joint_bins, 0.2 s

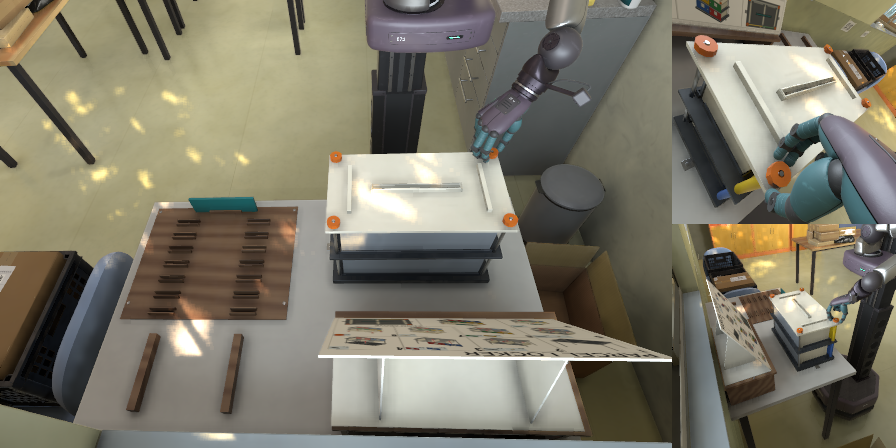R joints -101 74 -57 119 44 36 81, 336 180 254, -1 0 -100, 51 -86 -1, 32, tips 15 23 124, 24 70 125, 7 70 125, -10 41 65, -22 40 58. Torso joints 926. Base. Camera 999 -123 917, -57 -6 -82, -3 100 -6

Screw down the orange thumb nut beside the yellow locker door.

156 94 166 154 114 39 68 88 128 128 128 128 128 128 128 128 128 128 127 128 128 128 129 128 128 128 128
